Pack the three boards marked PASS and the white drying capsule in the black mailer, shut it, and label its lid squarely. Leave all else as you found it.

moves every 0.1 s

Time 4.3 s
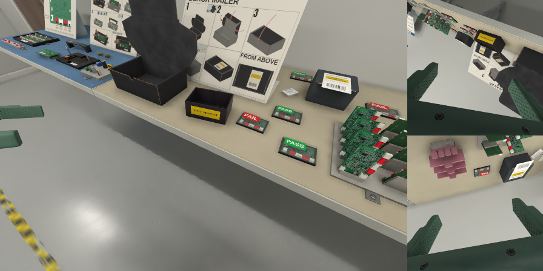C546 R629511282523567571409490539110e634526197 L432540299585527546448527581110e387594252

hold
R500498499 L500498499
R500495499e499494497 L500495499e497494494
R499490498e499489495 L499491499e495488489
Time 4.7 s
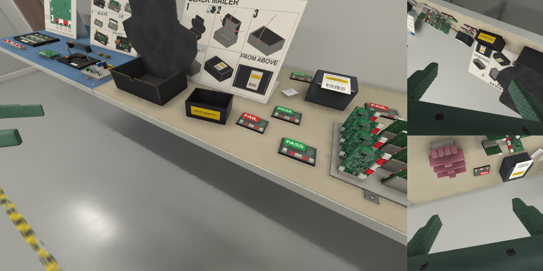C546 R630511283523567571408490539110e634527197 L433539299585527546448527581110e387594252

R499486497e498483493 L499487498501500500500e494484488
R500483498501500500500e497478490 L500483498e494481488
R500479499e496472488 L500479499e494477489
R500475498e495467488 L499476498e494474491
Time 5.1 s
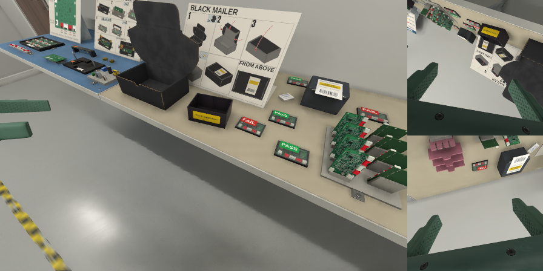C546 R630510286523567571409490539110e633525197 L433539303585527546448526581110e385593252

R499473499e494463488 L499473499e492472493
R499473500e494463488 L500473500e492472494
R500477499e495468489 L500477500e495475492
R500478499e495470490 L500478499e496476492
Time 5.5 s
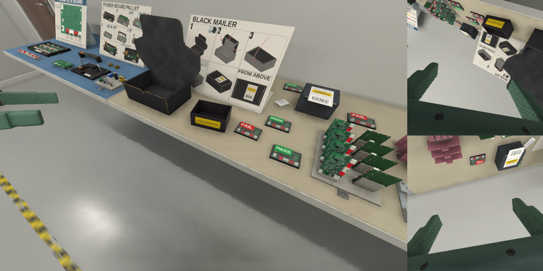C546 R632510291523567571409490539110e632519197 L435538308585527546448526581110e383591254

R500477499e495469491 L500478499e496476493
R500478500e495470492 L499478500e496476493
R499478500e495470492 L500478500e496476493
R500479500e496471492 L500479499e497477493
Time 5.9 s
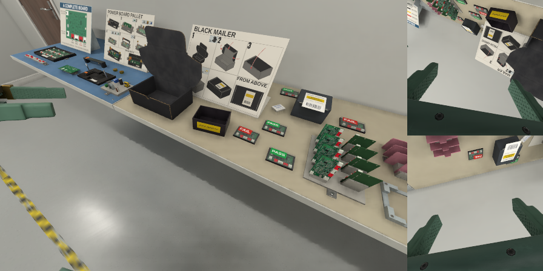C546 R632510296523567571409490539110e631514198 L436538313585527546448526581110e382589256

R500478499e496471493 L500479499e497477493
R500478500e496470493 L500478500e496476494
R500479500e496471494 L500478500e497476494
R500478500e496471494 L499478500e497476494
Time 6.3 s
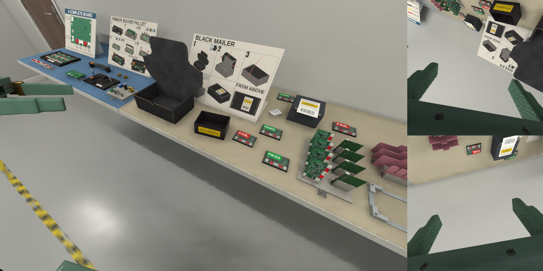C546 R634510300523567571409490539110e630511199 L437539317585527546448526581110e382589258

R500477500e496470494 L499477500e496475494
R499477500e495470495 L500477500e496475494
R499478500e496471495 L500478499e497476495
R500478500e496471496 L500478500e497476495
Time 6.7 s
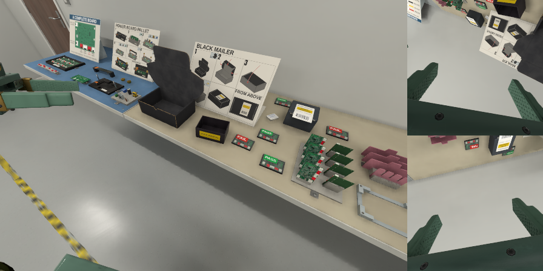C546 R634510304523567571409490539110e629508201 L438539321585527546448526581110e381587259

R500478500e496471496 L500478500e497475495
R500477500e496471496 L500477500e496475495
R500478500e496472497 L500478500e497475495
R500479500e496472497 L500479500e497476495
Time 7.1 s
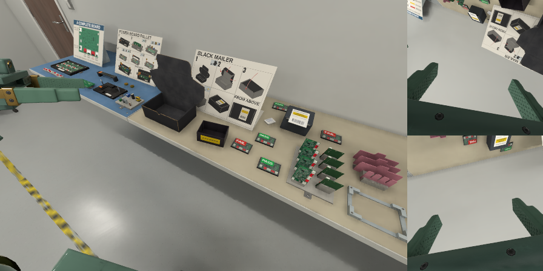C546 R635511308523567571409490539110e628505203 L438539325585527546448526581110e381586261

R500479500e496472497 L500479500e497476496
R500479500e496473498 L500479500e497477496
R500480500e497474498 L500479500e497476496
R500478500e496472498 L500479500e496475496
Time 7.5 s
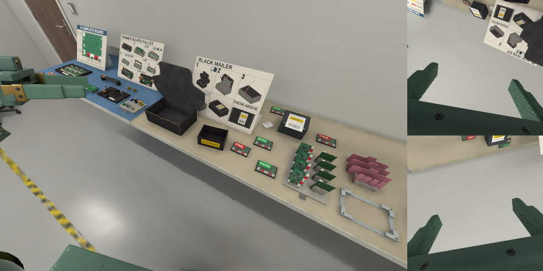C546 R636511311523567571409490539110e627502204 L439540328585527546448526581110e380584262

R500479500e496472498 L500480500e496476496
R500482500e497475498 L500482500e497478495
R500486500e498478498 L500485500e499480493
R500490501e498482499 L500489500499500500500e499485494
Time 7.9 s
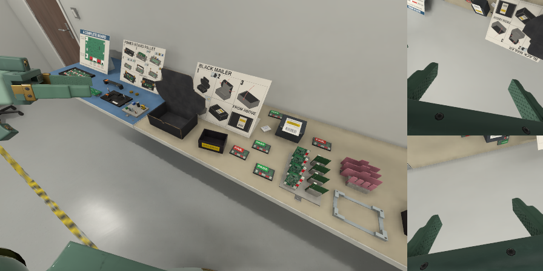C546 R636513313523567571409490539110e626499206 L440541330585527546448526581110e379583262

R500494500499500500500e498488500 L500494500e498490496
R500498500e498494500 Le498496498
Re498498499
hold
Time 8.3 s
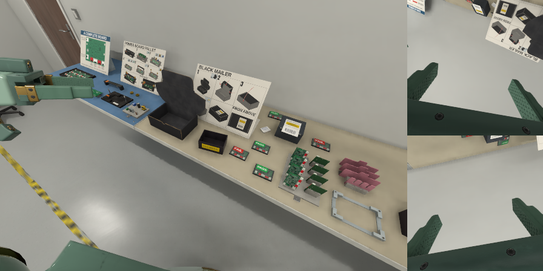C546 R637513314523567570409490539110e625497206 L440542330585527546448527581110e379582261

hold
hold
R511509503509500512500 L507493495500505490460
R522519507517500525500 L514487491500510480460
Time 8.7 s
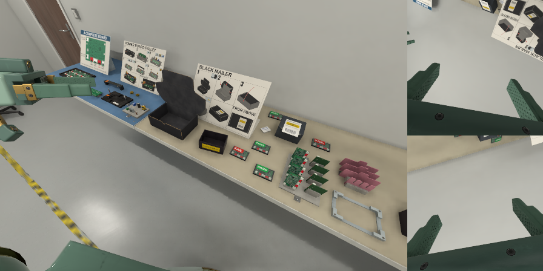C546 R638514314519565574410482539110e628502205 L441541330587522543452530582105e381584261

R525527512519500531500 L518483489499511476460
R520530516519499531500 L515481490499511476486
R509529520519499530500 L508480492499510476500
R501527524518499530500 L504479493499509475500
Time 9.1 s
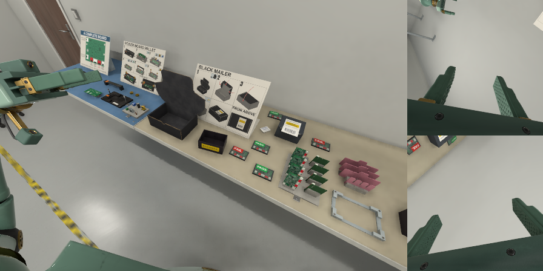C546 R645528322489540591434429523110e637533207 L447532325595485527482544588060e392595265

R497526527518499532500e500556515 L501478494499509474500
R493526530518498532500 L499477495498509474500
R487523533517497533500 L497478497497509475500
R481519536516497535500 L493479499496508474500
